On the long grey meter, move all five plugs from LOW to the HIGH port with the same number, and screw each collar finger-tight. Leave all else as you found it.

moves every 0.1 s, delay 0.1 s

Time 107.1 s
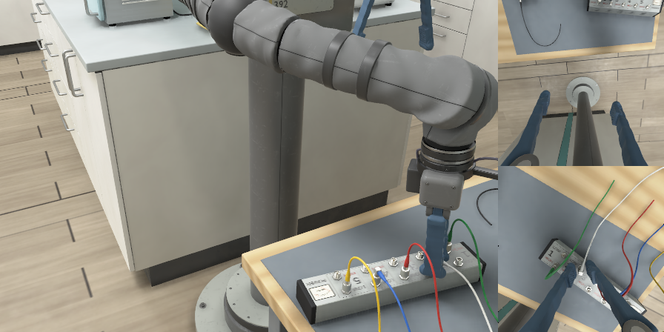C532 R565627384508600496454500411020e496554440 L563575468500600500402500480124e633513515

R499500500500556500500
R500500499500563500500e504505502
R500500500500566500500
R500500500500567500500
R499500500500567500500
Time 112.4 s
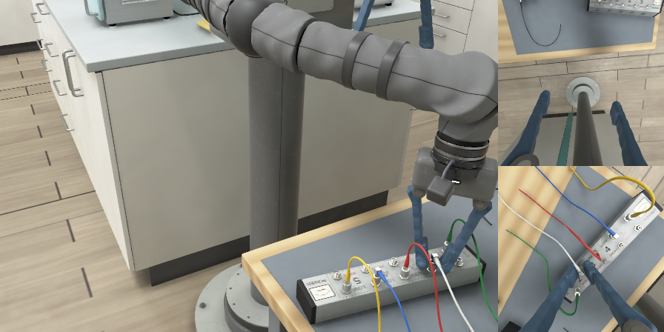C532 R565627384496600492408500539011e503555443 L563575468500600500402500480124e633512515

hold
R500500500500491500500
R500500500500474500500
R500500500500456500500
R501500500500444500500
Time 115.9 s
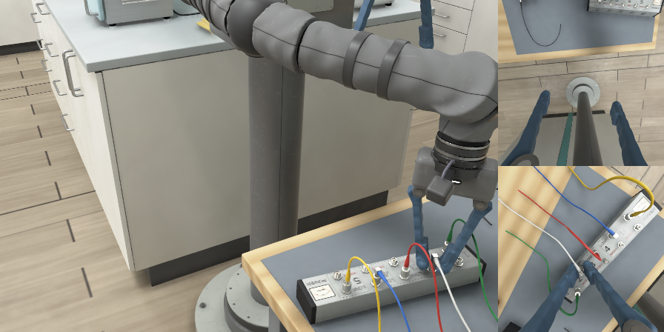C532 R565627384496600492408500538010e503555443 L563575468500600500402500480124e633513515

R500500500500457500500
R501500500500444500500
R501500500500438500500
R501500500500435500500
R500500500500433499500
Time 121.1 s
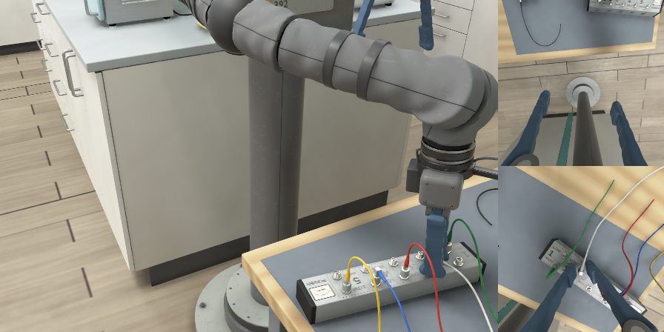C532 R565627384508600496454500411020e496553440 L563575468500600500402500480124e633513515

R499500500500560500500
R500500500500564500500
R500500500500566500500
R499500500500567500500
R499500500500565500500
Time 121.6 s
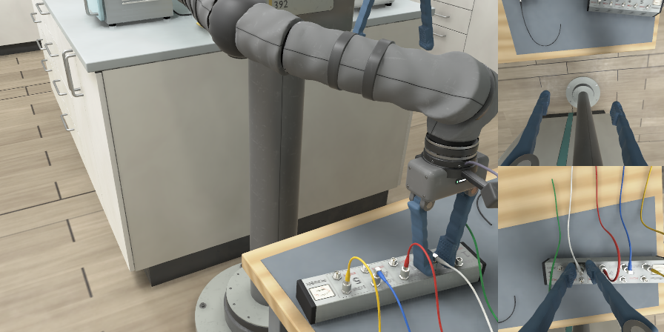C532 R565627384502600492403500475020e498555441 L563575468500600500402500480124e633513515

R499500500500555500500
R500500500500542500480
R499500500500526500500
hold
hold
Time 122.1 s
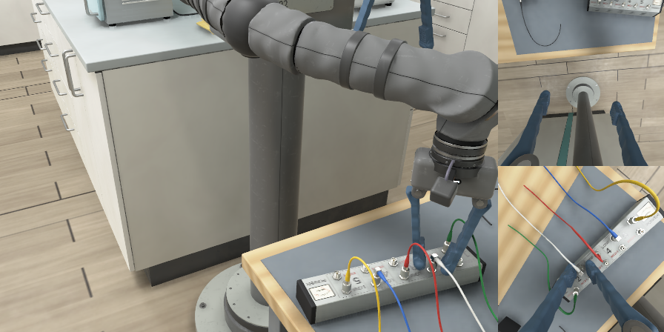C532 R565627384497600492406500535013e502555442 L563575468500600500402500480124e633512515

R500500500500499501500
R500500500500483501500
R500500500500466500500
R501500500500449500500
R501500500500440500500
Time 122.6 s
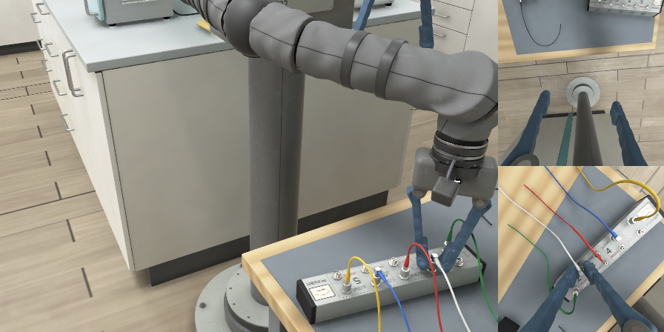C532 R565627384498600492404500527010e502555442 L563575468500600500402500480124e633513515

R501500500500435500500
R501500500500434500500
R501500500500433500500
R500500500499435500500
R500500500499445500500
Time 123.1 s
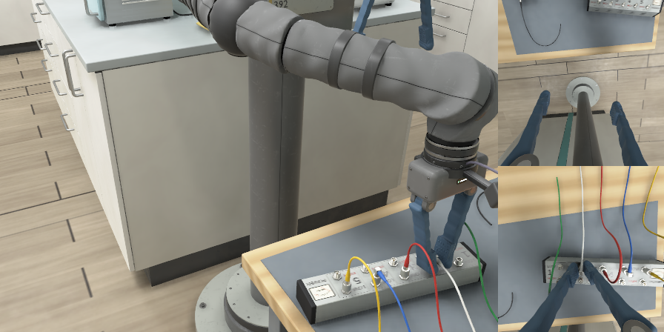C532 R565627384505600494421500438010e496554440 L563575468500600500402500480124e633513515

R500500500499458500510
R500500500500475500500
R500500500500487500500
hold
hold
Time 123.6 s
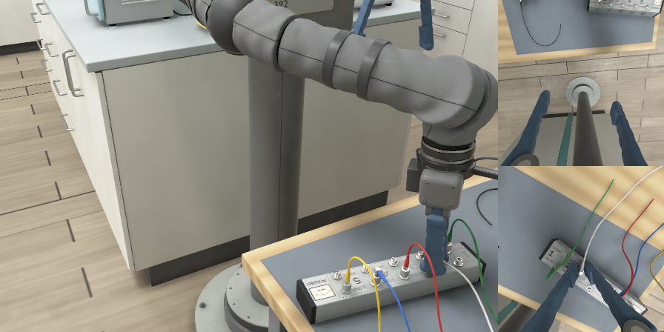C532 R565627384508600496457500410017e496553440 L563575468500600500402500480124e633513515

hold
R500500500500503500500
R500500500500517500500
R500500500500534500500
R499501499500551500500e499505500
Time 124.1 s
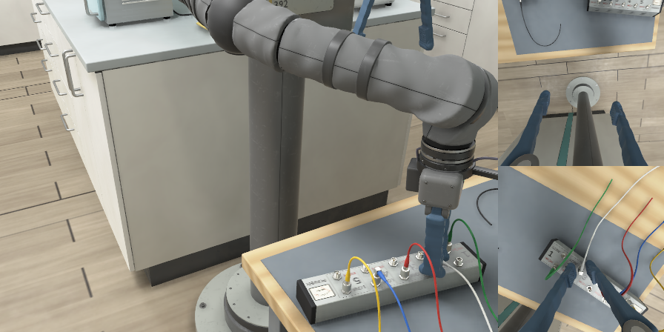C532 R565627384507600496451500413020e496553440 L563575468500600500402500480124e633513515

R499501499500560500500e502506501
R499501499500565500500
R500500500500566500500
R499499500500567500500
R499500500500565500500
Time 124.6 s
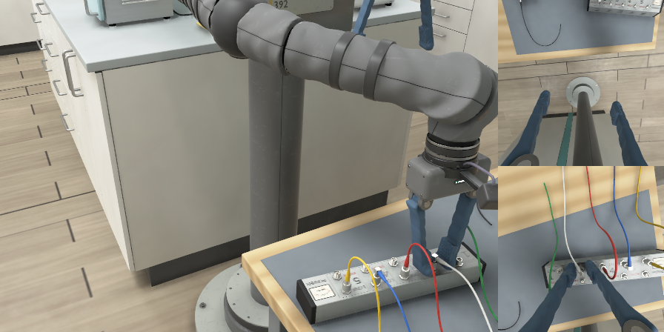C532 R565627384501600492401500484020e498555441 L563575468500600500402500480124e633513515

R499500500500555500500
R500500500500542500480
R500500500500526500500
hold
hold
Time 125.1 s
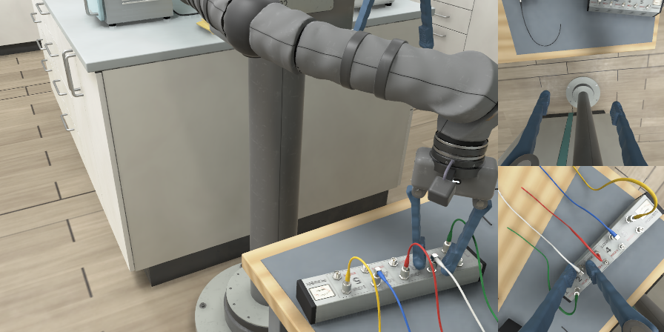C532 R565627384497600492408500539014e503555443 L563575468500600500402500480124e633512515

hold
hold
R500500500500497500500
R500500500500483500500
R500500500500466500500
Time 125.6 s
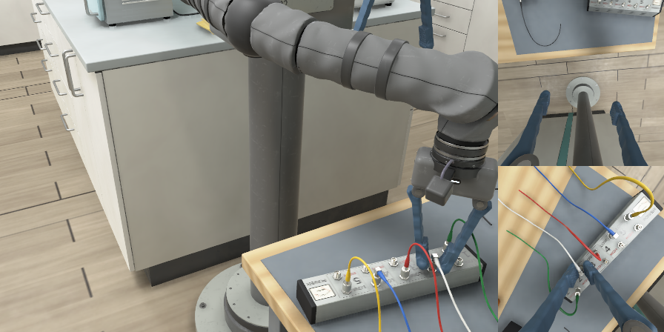C532 R565627384497600492408500538010e503555443 L563575468500600500402500480124e633513515

R500500500500450500500
R500500500500440500500
R501500500500435500500
R500500501499433500500
R500500501499433500500
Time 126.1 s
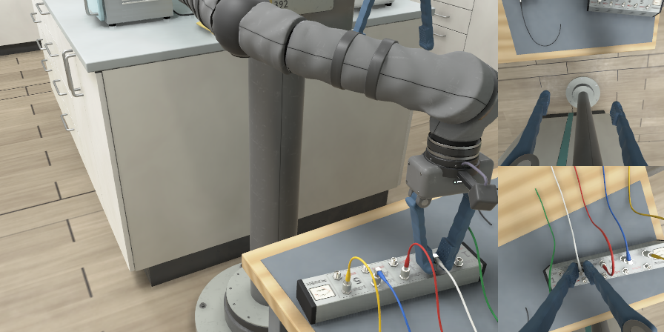C532 R565627384504600492408500461010e497554440 L563575468500600500402500480124e633513515

R500500501499435500500
R500500501500445500500
R500500501500458501510
R499500500500475501500
R499500500500487500500
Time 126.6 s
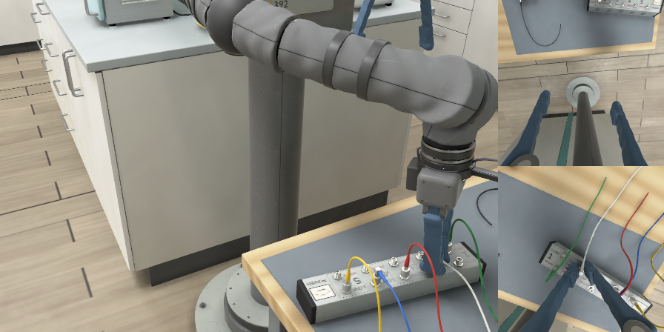C532 R565627385508600496454500411016e496553440 L563575468500600500402500480124e633513515

hold
R500500500500501500500
R500500500500517500500
R500500500500535500500
R500500499500551500500e500505500
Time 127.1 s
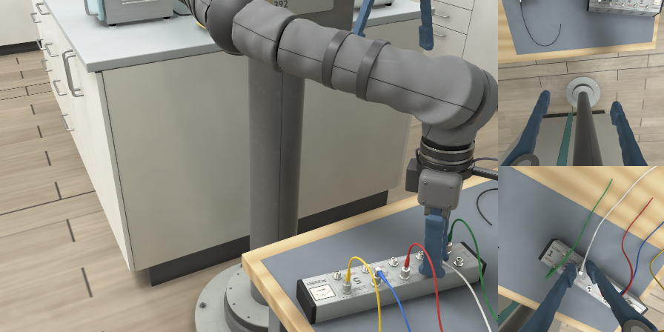C532 R565627384508600496451500413021e496553440 L563575468500600500402500480124e633513515

R500500499500560500500
R500500500500564500500
R499500500500566500500
R499500500500567500500
R499500500500565500500
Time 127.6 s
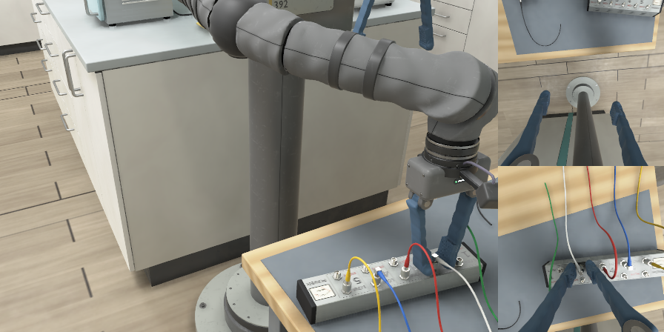C532 R565627384502600492403500475021e497555440 L563575468500600500402500480124e633513515

R500500500500555501500
R499500500500542501480
R499500500500526501500
hold
R500500500500505500500
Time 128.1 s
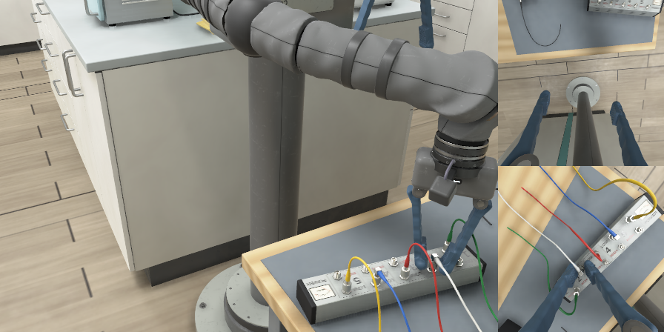C532 R565627384496600492408500538011e503555443 L563575468500600500402500480124e633512515

hold
hold
R500500500500497500500
R500500500500483500500
R500500500500466500500
R501500500500450500500
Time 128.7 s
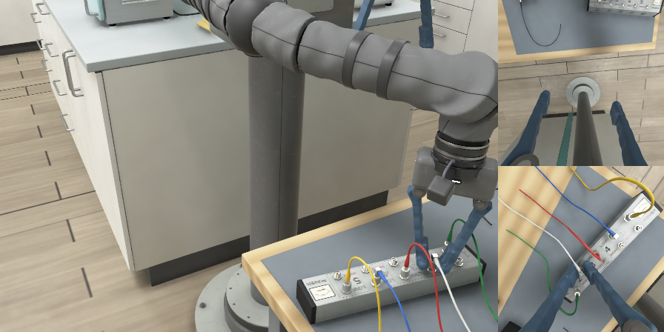C532 R565627384497600492407500536010e503555443 L563575468500600500402500480124e633513515

R501500500500440500500
R501500500500435500500
R501500501500433500500
R500500501500433500500
R500500501500435500500
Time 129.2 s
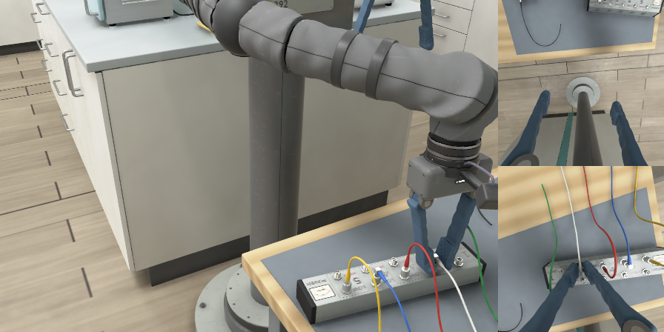C532 R565627384503600492408500461010e498554441 L563575468500600500402500480124e633513515

R500500501500445500500
R500500501500458500500
R499500500500475500500
R499500500500487500500
hold
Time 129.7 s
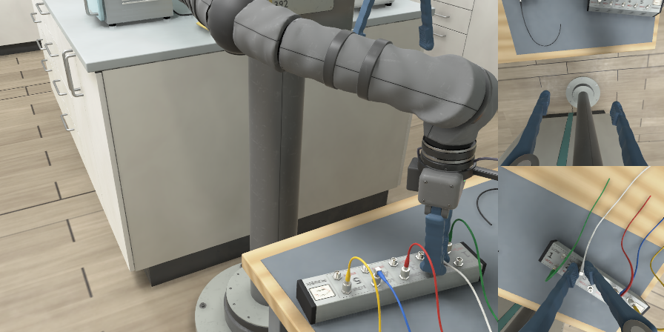C532 R565627384508600496456500410010e496553440 L563575468500600500402500480124e633513515

hold
hold
hold
R499500500500501500510
hold
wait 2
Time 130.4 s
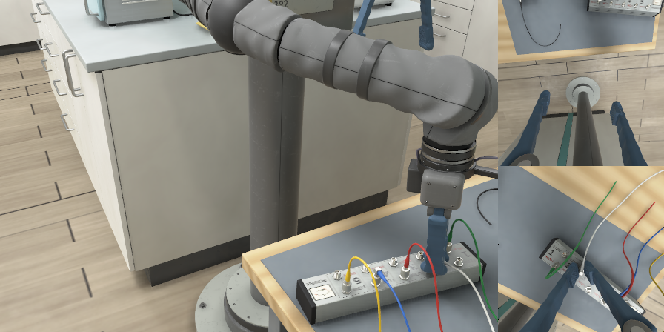C532 R565627384508600496459500409010e496553440 L563575468500600500402500480124e633513515

hold
hold
R500500500500509500500
R500500500500526500500
R500500499500543500500e499505500
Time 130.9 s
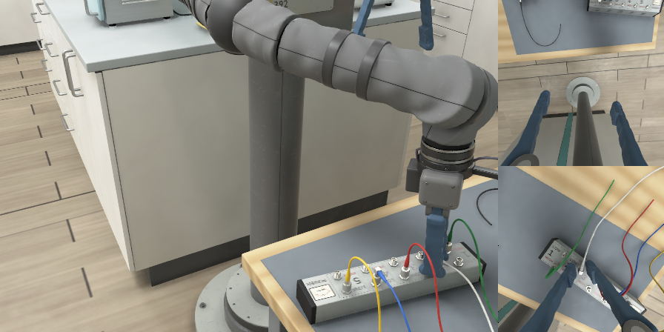C532 R565627384507600496451500413020e496553440 L563575468500600500402500480124e633513515

R500500499500556500500
R500501500500563500500
R499500500500566500500
R499500500500567500500
R499500499500567500500
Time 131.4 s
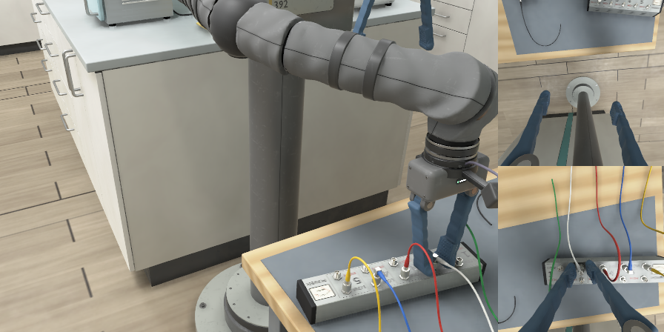C532 R565627384503600492406500467020e497555440 L563575468500600500402500480124e633513515

R499500500500560500500
R500500500500549500500
R499500500500534500480
hold
hold
